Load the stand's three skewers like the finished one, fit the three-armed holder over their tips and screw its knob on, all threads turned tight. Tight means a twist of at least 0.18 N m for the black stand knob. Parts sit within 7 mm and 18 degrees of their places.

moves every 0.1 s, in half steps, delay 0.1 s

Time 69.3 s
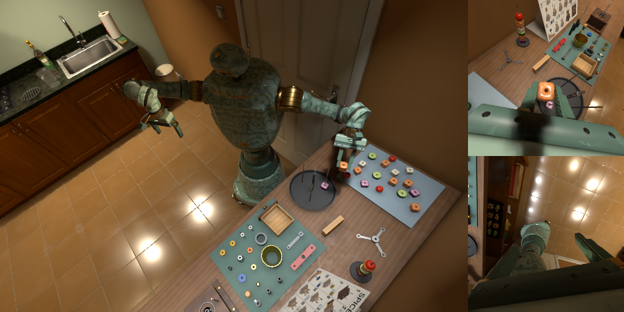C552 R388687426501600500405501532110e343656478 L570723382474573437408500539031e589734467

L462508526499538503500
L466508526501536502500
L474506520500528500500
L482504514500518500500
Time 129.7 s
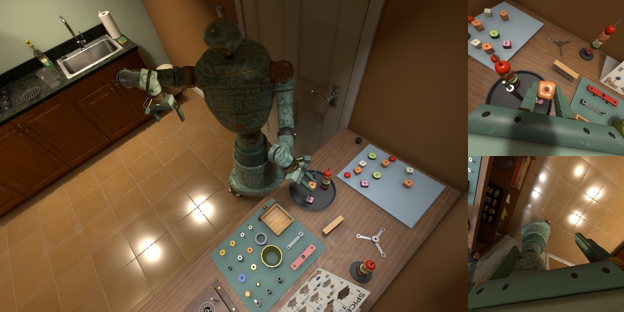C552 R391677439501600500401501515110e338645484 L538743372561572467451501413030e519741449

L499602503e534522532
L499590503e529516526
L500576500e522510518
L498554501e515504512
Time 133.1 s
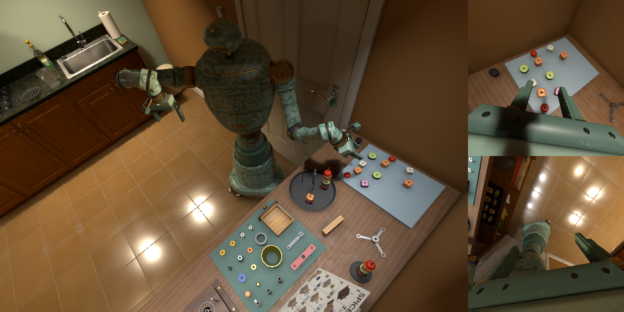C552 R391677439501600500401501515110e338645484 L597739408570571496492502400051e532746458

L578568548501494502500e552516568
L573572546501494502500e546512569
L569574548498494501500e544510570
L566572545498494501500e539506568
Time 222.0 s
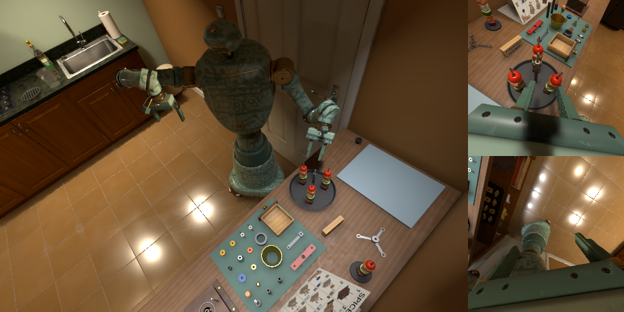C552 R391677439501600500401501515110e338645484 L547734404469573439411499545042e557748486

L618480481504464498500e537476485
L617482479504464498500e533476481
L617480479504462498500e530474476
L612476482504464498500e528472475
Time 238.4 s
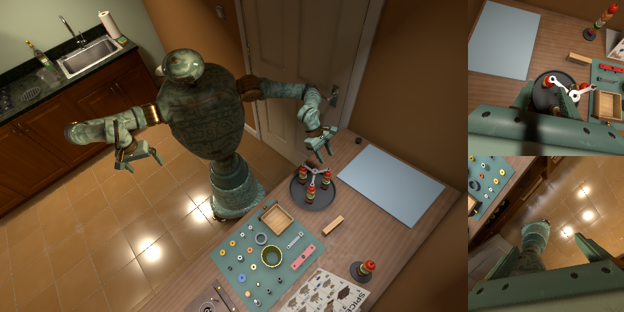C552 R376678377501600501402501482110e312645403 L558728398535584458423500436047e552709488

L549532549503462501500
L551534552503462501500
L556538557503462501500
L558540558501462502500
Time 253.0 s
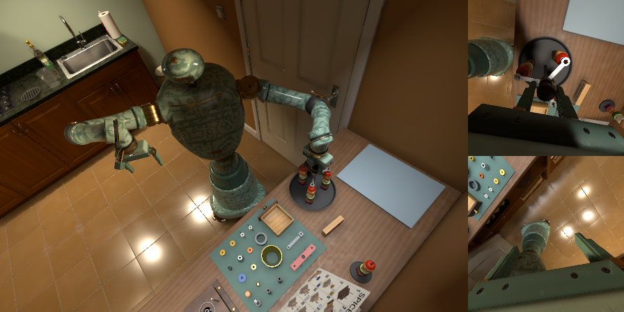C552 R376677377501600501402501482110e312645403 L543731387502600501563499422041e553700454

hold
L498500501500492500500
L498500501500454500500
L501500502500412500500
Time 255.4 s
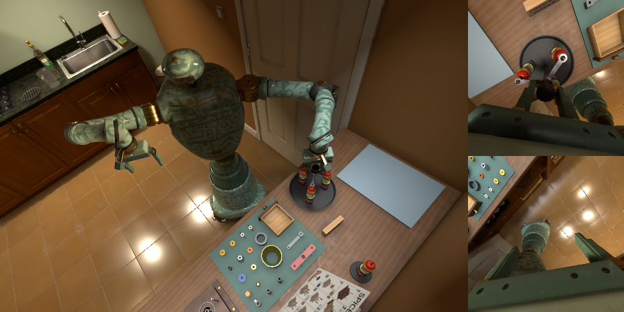C552 R376677377501600501402501482110e312645403 L543731387502600501400502491041e557684458

L501500502498388501500
L501500502500386500500
L498500501500386500500
L498498501499394498500
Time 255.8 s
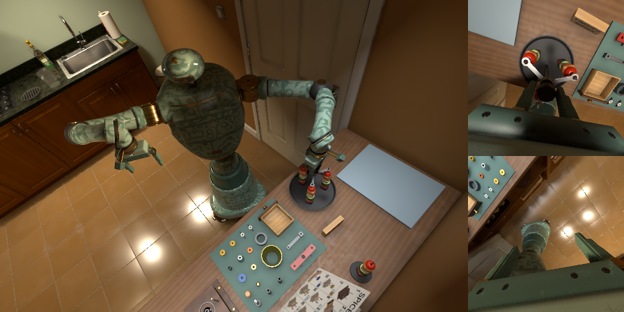C552 R376677377501600501402501482110e312645403 L543731387501600501430501429041e557682458

L500498500499432498500
L500500500500472500500
L500500500
L500500500500500500486
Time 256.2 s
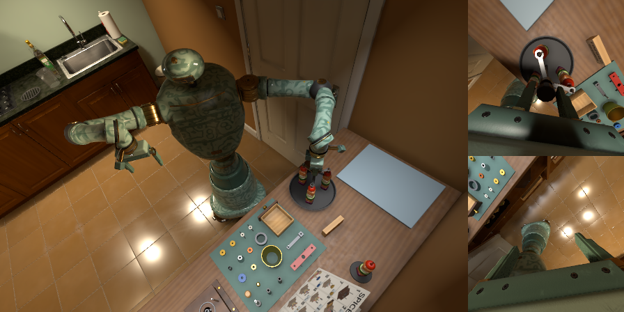C552 R376677377501600501402501482110e312645403 L543731387502600501474501403041e557681458

hold
L498498501
hold
L498498501500508500495
L498498501500544500500
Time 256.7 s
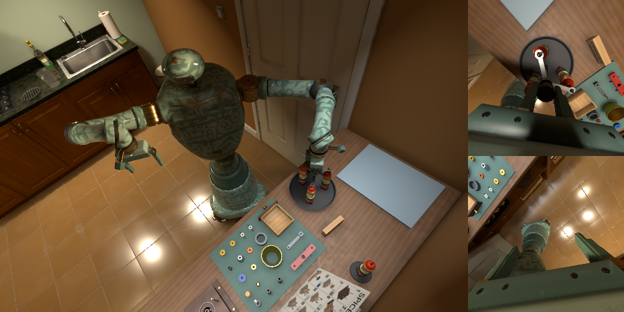C552 R376677377501600501402501482110e312645403 L543731387502600501474501403031e557681458

L498498501500584500500
L498498501501604502500
L498498501501608502500
L498498501501608502500
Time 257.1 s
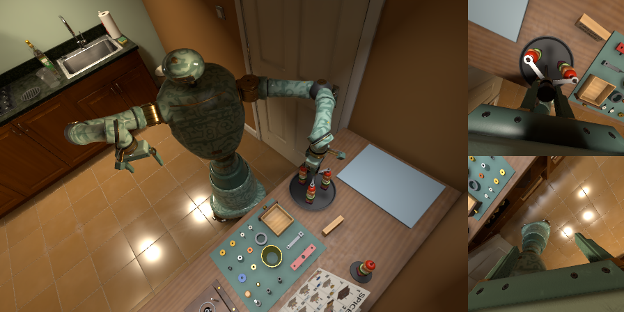C552 R376677377501600501402501482110e312645403 L543731387502600501431502427031e557682458

L498498501500608500500
L498498501500610500500
L498498501501610502500
L498498501503608501500
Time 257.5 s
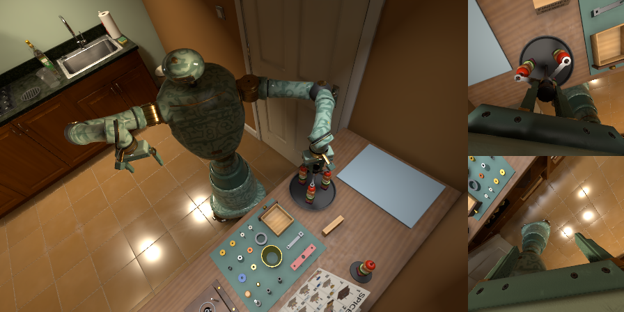C552 R376677377501600501402501482110e312645403 L543731387502600500400502497031e557684458

L498496501503610501500
L498496501501610502500
L498496501501610502500
L498496501501608502500
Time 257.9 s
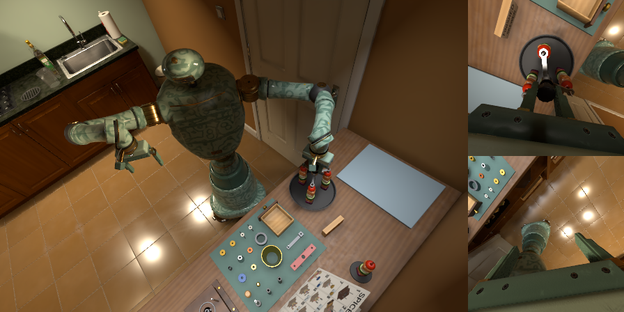C552 R376677377501600501402501482110e312645403 L543731387502600501428501569031e556686458

L498496501503610501500
L498496501503608501500
L498496501503608501500
L498496501503608501500
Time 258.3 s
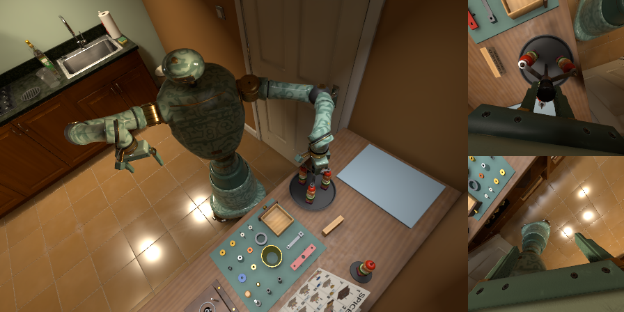C552 R376677377501600501402501482110e312645403 L543731387501600501498500600031e556688457

L498496501502610499500
L498496501502608499500
L498496501502608499500
L498496501502610499500
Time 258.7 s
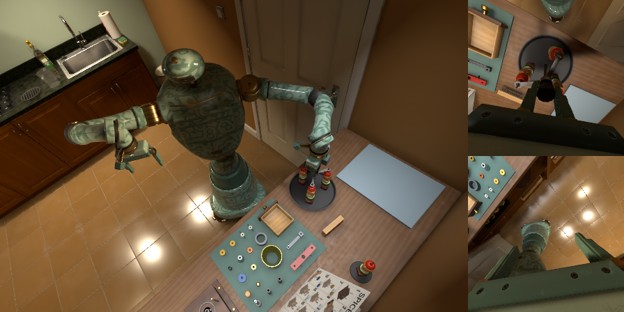C552 R376677377501600501402501482110e312645403 L543731387501600501569498573031e556691457

L498496501502608499500
L498496501502608499500
L498496501501608502500
L498494501501608502500
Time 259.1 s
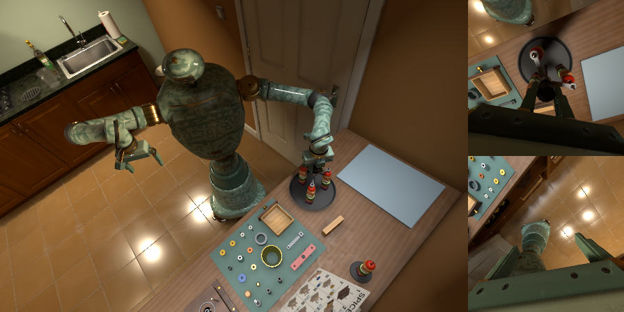C552 R376677377501600501402501482110e312645403 L543731387502600501600498502031e555694456

L500494500500608500500e492524493
L500494500500610500500
L501494502503602501500
L500494500502564499500
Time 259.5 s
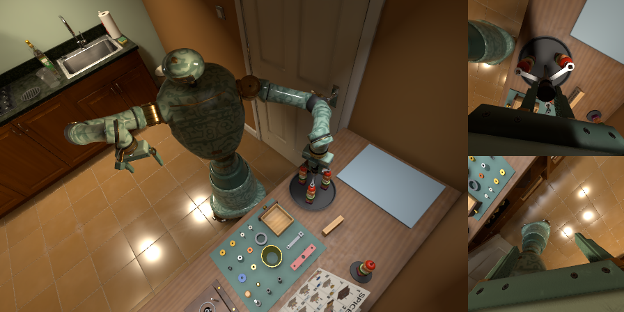C552 R376677377501600501402501482110e312645403 L543731387502600501572499431031e553699455

L500494500500524500500
hold
L501494502500500500500
hold
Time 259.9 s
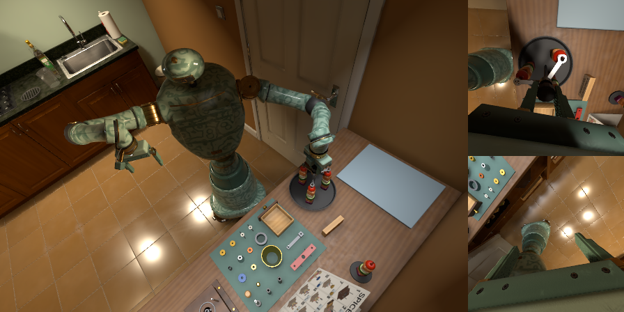C552 R376677377501600501402501482110e312645403 L543731387501600501550500413031e553701454

L501494502500500500510
hold
hold
hold
L500502500500492500500
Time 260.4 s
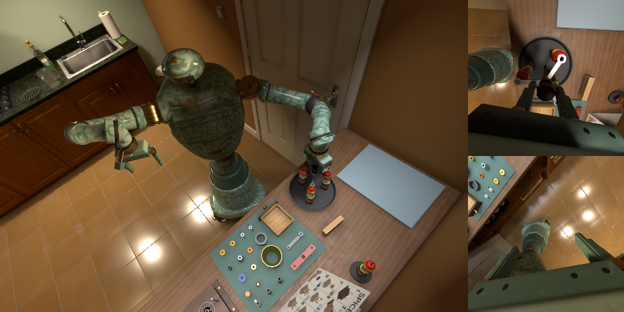C552 R376677377501600501402501482110e312645403 L543731387501600500550500413041e553700454

L500500500500456500500
L498500501500416500500
L498498501500394500500
L499500503497392499500e506480504
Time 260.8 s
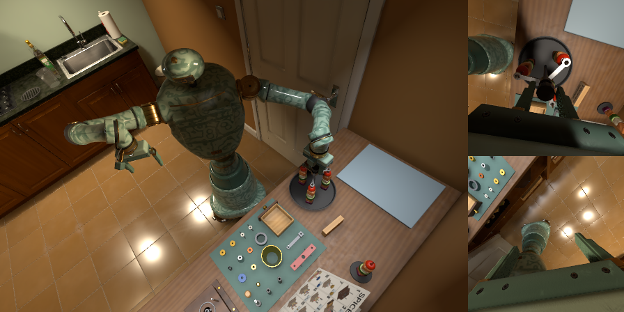C552 R376678377501600501402501482110e312645403 L543731387501600501573500432041e554698455

L501500502497392499500
L501500502498392501500
L500498500498392501500
L498498501500390500500
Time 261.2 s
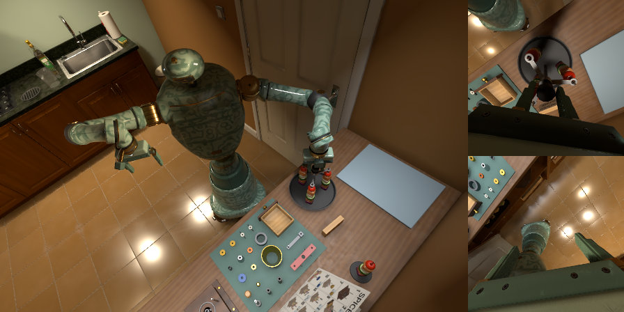C552 R376677377501600501402501482110e312645403 L543731387502600501600498494041e555694456

L498500501499392498500
L500500500499392498500
L501498502497392499500
L501498502498392501500
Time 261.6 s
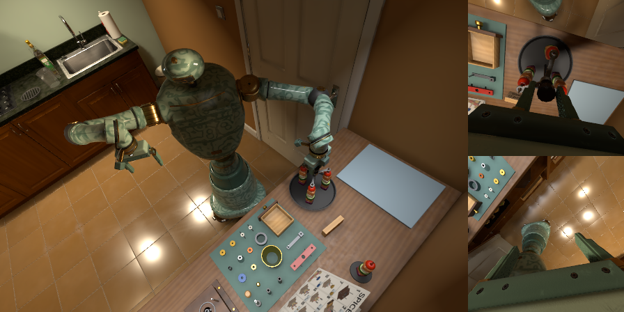C552 R376677377501600501402501482110e312645403 L543731387502600501568498573041e556690457

L498498501498392501500
L498500501500390500500
L498500501500392500500
L500498500500392500500
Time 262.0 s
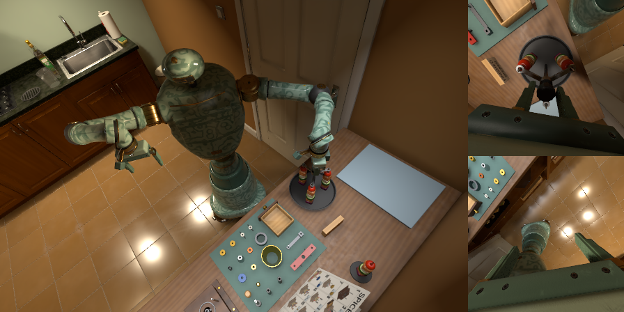C552 R376677377501600501402501482110e312645403 L543731387501600501496499600041e556687457

L501498502499392498500
L501500502499392498500
L498500501497392499500
L498498501498392501500
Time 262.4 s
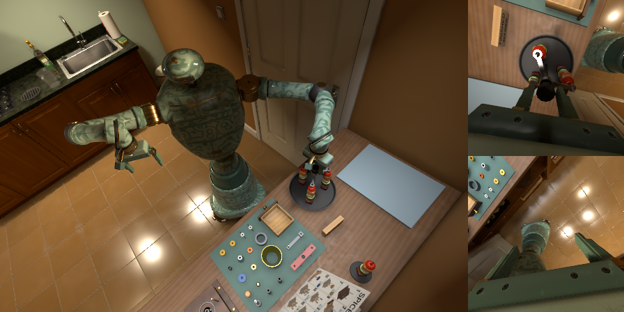C552 R376677377501600501402501482110e312645403 L543731387502600501426501568041e556685458

L498498501500392500500
L500498500500392500500
L500500500500390500500
L501500502497390499500
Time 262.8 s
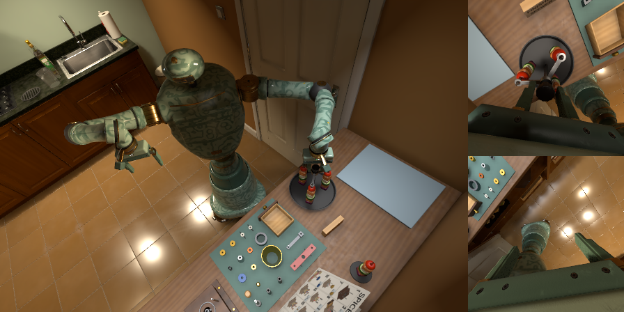C552 R376677377501600501402501482110e312645403 L543731387502600501400502497041e557683458

L499500503499392498500
L498498501500392500500
L500498500498390501500
L500500500497398499500
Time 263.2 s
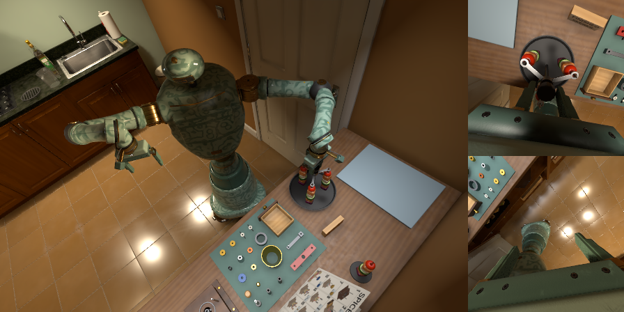C552 R376677377501600501402501482110e312645403 L543731387502600501432502427041e557682458

L501500502499434498500
hold
hold
L500498500500500500486
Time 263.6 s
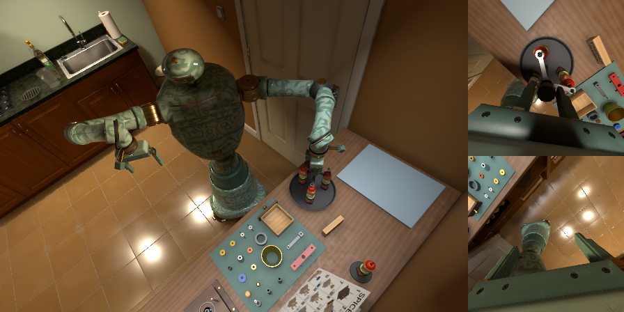C552 R376677377501600501402501482110e312645403 L543731387502600501475501403041e557681458

hold
L498498501
hold
L498498501500508500500
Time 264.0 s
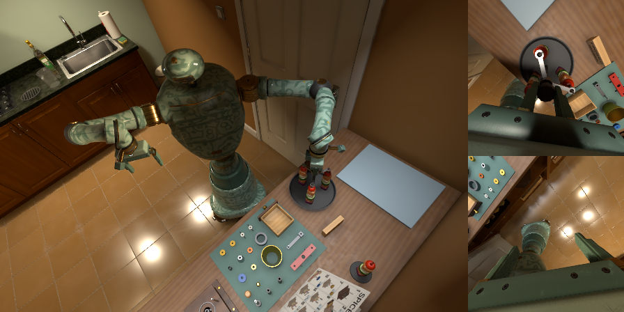C552 R376677377501600501402501482110e312645403 L543731387502600501475501403031e557681458

L498498501501544502495
L498498501501584502500
L498498501501604502500
L498498501500608500500
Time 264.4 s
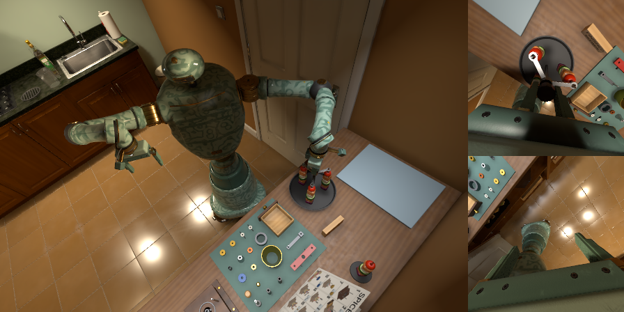C552 R376677377501600501402501482110e312645403 L543731387501600501447502415031e557682458

L498498501500608500500
L498498501501610502500
L498498501503608501500
L498498501501610502500
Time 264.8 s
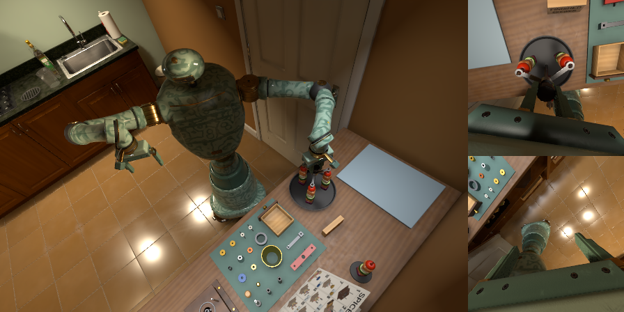C552 R376677377501600501402501482110e312645403 L543731387502600500405502467031e557683458

L498498501500608500500
L498498501501610502500
L498498501501608502500
L498498501501608502500
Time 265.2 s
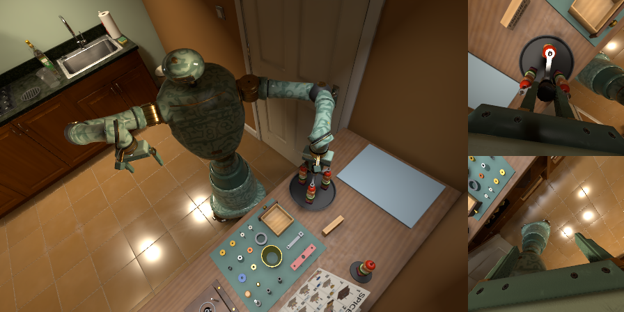C552 R376677377501600501402501482110e312645403 L543731387502600501415501553031e556685458

L498496501503608501500
L498496501503610501500
L498496501503610501500
L498496501503608501500
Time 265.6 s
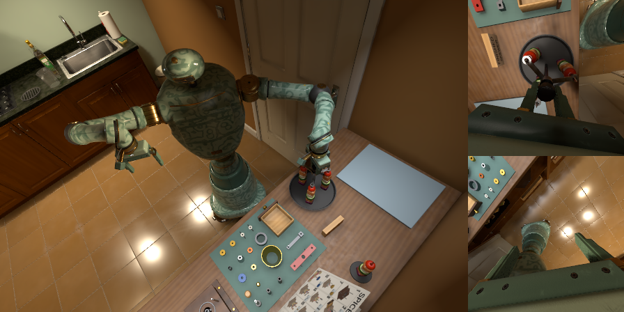C552 R376677377501600501402501482110e312645403 L543731387502600501478500597031e556687457

L498496501503608501500
L498496501503608501500
L498496501503610501500
L498496501502608499500
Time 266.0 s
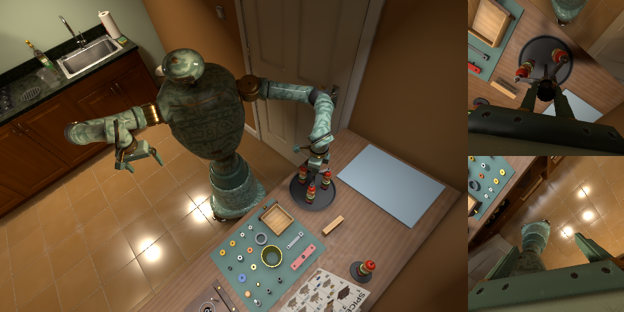C552 R376677377501600501402501482110e312645403 L543731387501600501553499585031e556690457

L498496501502608499500
L498496501502608499500
L498496501502608499500
L498496501500608500500
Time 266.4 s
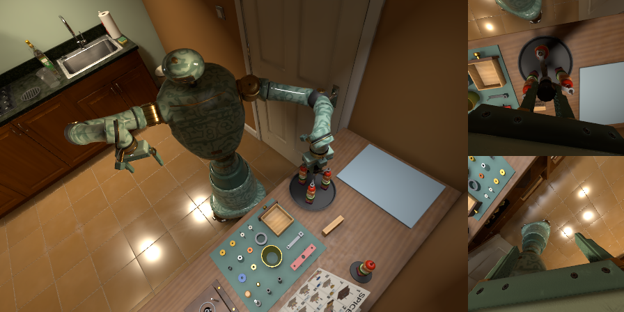C552 R376677377501600501402501482110e312645403 L543731387501600501598499522031e555693456

L501496502500610500500
L501494502500610500500
L500494500502608499500
L500494500502602499500e490524489
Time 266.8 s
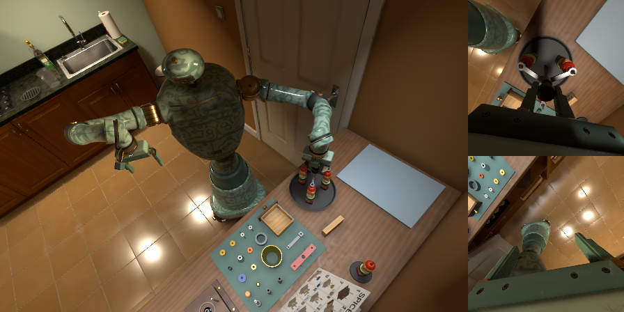C552 R376678377501600501402501482110e312645403 L543731387501600501585499447031e554697456

L500494500500566500500
L500494500500526500500
hold
L501494502500500500500
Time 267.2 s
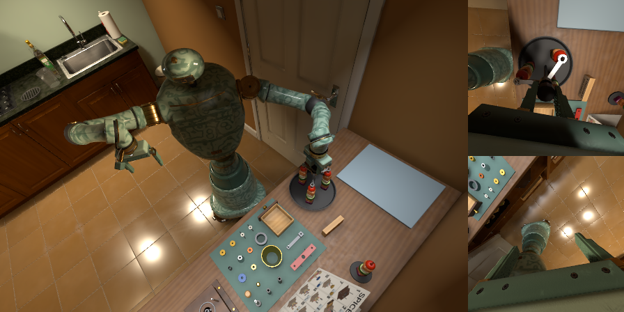C552 R376677377501600501402501482110e312645403 L543731387502600501550500414031e553700454

hold
L501494502500500500510
hold
hold
hold
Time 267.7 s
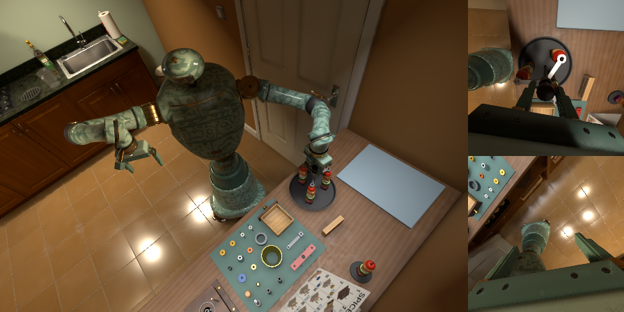C552 R376677377501600501402501482110e312645403 L543731387502600501550500413041e553700454

L500502500500492500500
L500500500500456500500
L498500501500416500500
L498498501498394501500
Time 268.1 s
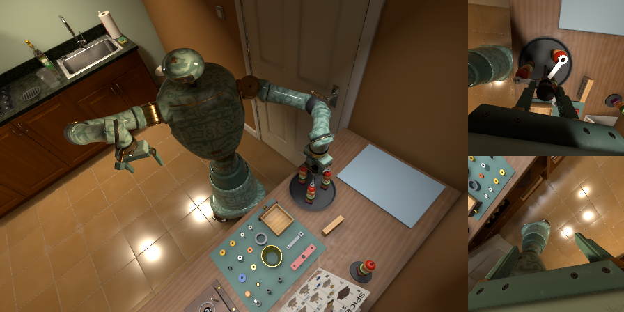C552 R376678377501600501402501482110e312645403 L543731387502600501554500416041e553699455

L499500503498390501500
L501500502497392499500
L500500500499392498500
L498498501500392500500
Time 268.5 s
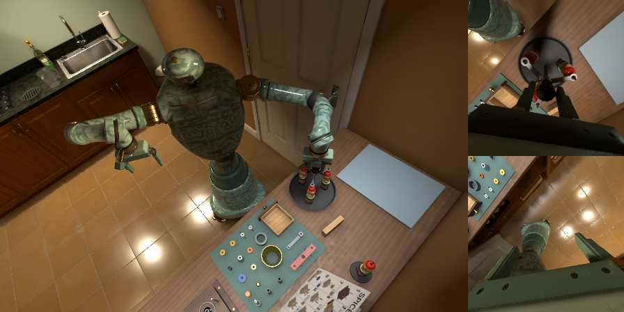C552 R376677377501600501402501482110e312645403 L543731387502600501599499485041e555694456

L500498500498392501500
L501498502497392499500
L501498502499392498500
L498500501500392500500
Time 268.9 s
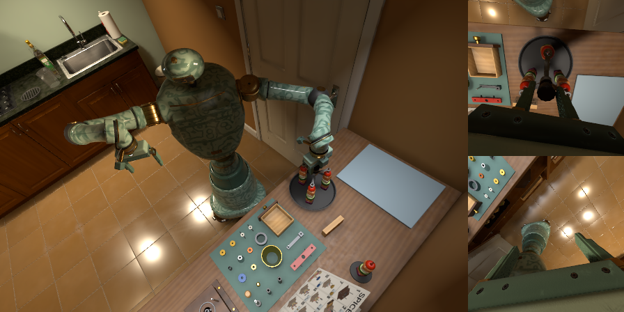C552 R376677377501600501402501482110e312645403 L543731387502600501581498559041e556690457

L498500501498390501500
L498500501497392499500
L501498502499392498500
L501498502500392500500
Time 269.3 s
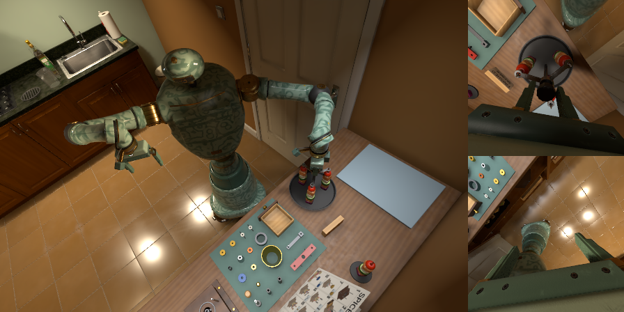C552 R376678377501600501402501482110e312645403 L543731387501600501525499597041e556687457

L500498500500392500500
L498500501498392501500
L498500501498392501500
L499500503500390500500
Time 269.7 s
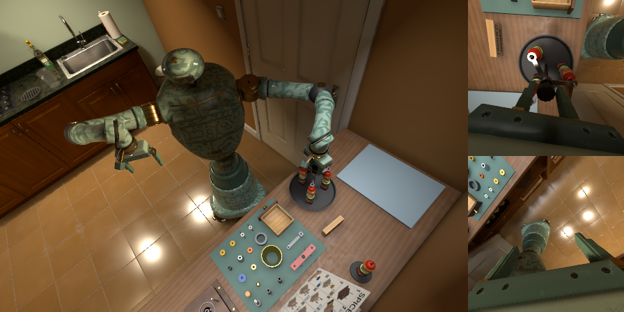C552 R376677377501600501402501482110e312645403 L543731387501600501441500581041e556685458

L500498500499390498500
L500500500499392498500
L500500500500392500500
L500498500500390500500
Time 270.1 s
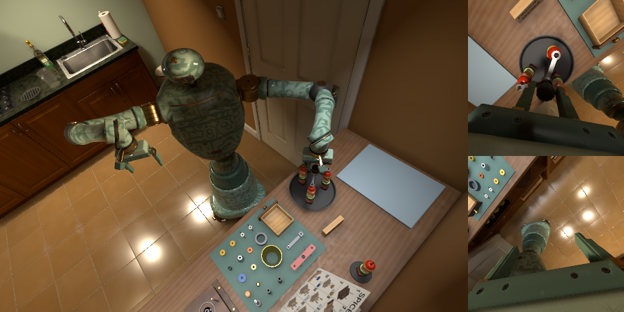C552 R376677377501600501402501482110e312645403 L543731387502600501401502516041e557684458

L498498501498392501500
L498498501497392499500
L499500503499392498500
L501500502500392500500
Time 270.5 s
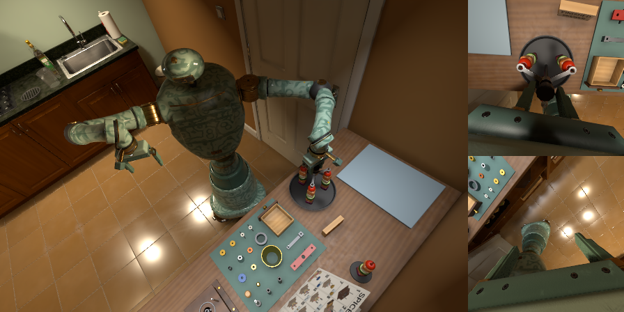C552 R376677377501600501402501482110e312645403 L543731387501600501419502441041e557682458

L501500502500398500500
L500498500500434500500
hold
hold
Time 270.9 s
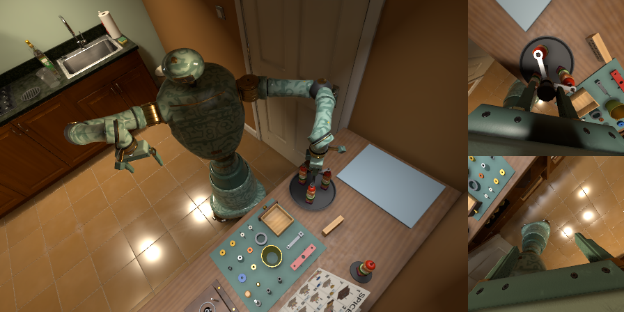C552 R376677377501600501402501482110e312645403 L543731387501600501473502404041e557681458

L500500500500500500486
hold
hold
hold
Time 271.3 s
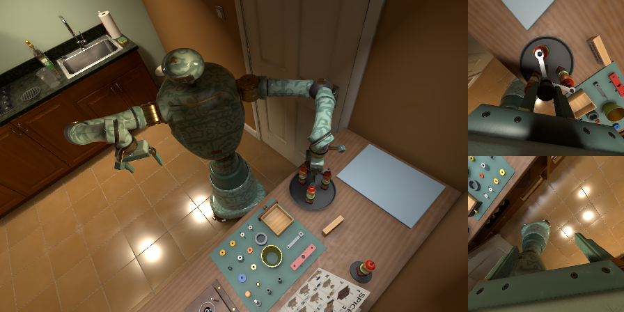C552 R376677377501600501402501482110e312645403 L543731387501600501475502403031e557681458

L501500502500508500495
L501500502500544500500
L500498500500584500500
L500498500500604500500
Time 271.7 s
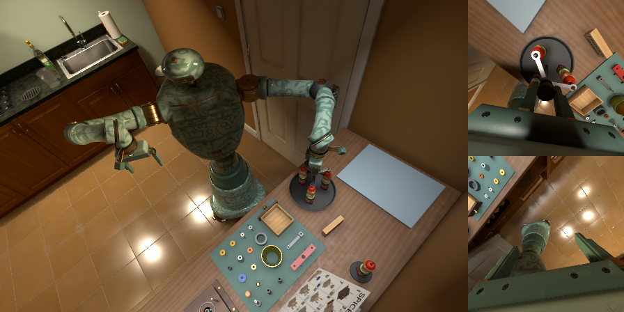C552 R376678377501600501402501482110e312645403 L543731387502600501455502411031e557681458

L500498500501608502500
L500498500501610502500
L500498500501610502500
L500498500500610500500
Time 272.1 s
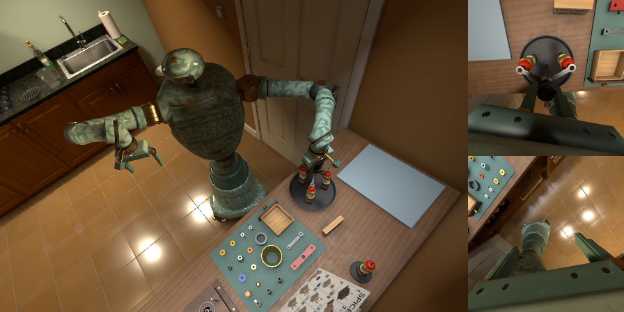C552 R376677377501600501402501482110e312645403 L543731387502600501405502468031e557683458

L498498501501608502500
L498498501501608502500
L498498501501608502500
L498498501501608502500
